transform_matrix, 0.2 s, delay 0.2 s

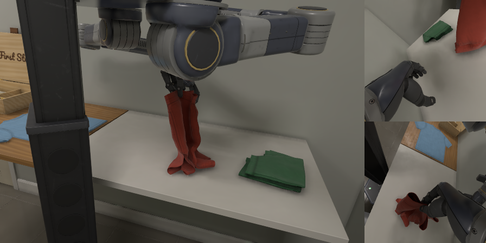R 229 92 253, 16 -32 -94, -44 83 -35, 0, tips 15 38 125, 21 53 126, 6 54 127, -13 47 122, -27 49 109. L 381 323 142, 0 0 -100, -68 73 0, 70, tips 15 -4 124, 21 -89 125, 4 -89 125, -12 -90 122, -28 -92 108. Base. Camera -119 -584 462, 45 81 -37, 89 -46 7
right matrix: -0.885 -0.438 0.157 0.229 -0.465 0.826 -0.317 0.092 0.009 -0.354 -0.935 0.253; gripper: 0.000; thumb: 0.015 0.038 0.125; index: 0.021 0.053 0.126; middle: 0.006 0.054 0.127; ring: -0.013 0.047 0.122; little: -0.027 0.049 0.109
left matrix: -0.731 -0.682 0.001 0.381 -0.682 0.731 0.001 0.323 -0.001 0.000 -1.000 0.142; gripper: 0.070; thumb: 0.015 -0.004 0.124; index: 0.021 -0.089 0.125; middle: 0.004 -0.089 0.125; ring: -0.012 -0.090 0.122; little: -0.028 -0.092 0.108
base: 0.000 0.000 0.000

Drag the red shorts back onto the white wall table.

right matrix: -0.885 -0.437 0.158 0.212 -0.465 0.828 -0.314 0.124 0.007 -0.351 -0.936 0.222; thumb: 0.020 0.080 0.103; index: 0.019 0.030 0.115; middle: 0.005 0.040 0.119
left thumb: 0.015 -0.004 0.125; index: 0.021 -0.090 0.125; ring: -0.012 -0.090 0.121; little: -0.027 -0.092 0.108
